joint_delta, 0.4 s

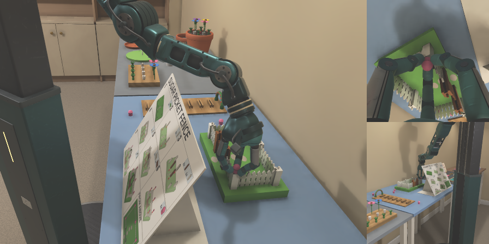R joints 87 38 41 -21 -43 -147, 88 -556 94, 1 -1 -100, 32 95 -1, 13, tips 0 -16 152, 12 7 151, -13 7 152. Torso joints 822. Base. Camera -477 -711 559, 75 42 -51, 52 -85 5

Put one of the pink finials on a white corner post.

R500500502501498499504t500498500i501501500m499501500 B500500500
